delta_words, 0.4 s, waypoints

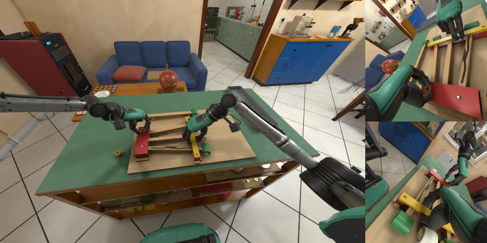R 58 433 319, -5 100 -1, -99 -5 -15, 18, tips 15 31 123, 23 64 125, 6 64 125, -10 43 56, -22 42 51. L -173 420 364, 3 100 3, -68 4 -73, 18, tips 14 -30 124, 24 -62 125, 5 -63 125, -10 -43 56, -22 -42 51. Base. Head -8 37. Camera 485, 1 71 71, 100 -2 0

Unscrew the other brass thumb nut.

R right 1 tipaway 0 close 15t501510497i500494499m500495498r500500500l500500500 L right 2 near 1 ccw 19 close 15t504485495i499506498m500506498r500500500l500500500 B500500500
